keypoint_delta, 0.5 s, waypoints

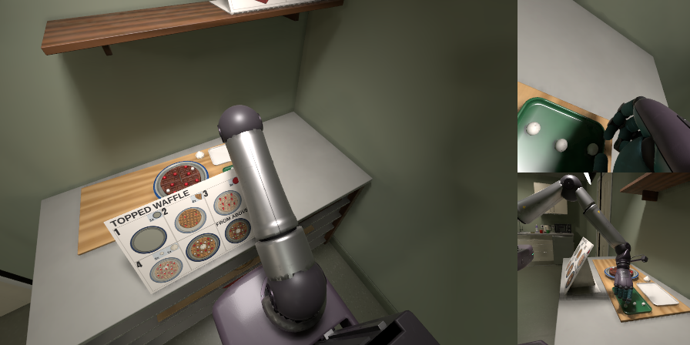R 16 760 662, 0 100 0, 98 0 21, 9, tips 18 30 107, 17 65 108, 6 43 74, -10 40 66, -22 39 60. Base. Camera 808, 0 76 65, 100 0 0

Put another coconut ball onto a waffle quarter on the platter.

R508528499494500501503501502t500499500i500500500m500500499r500500499l500500500 B500500500
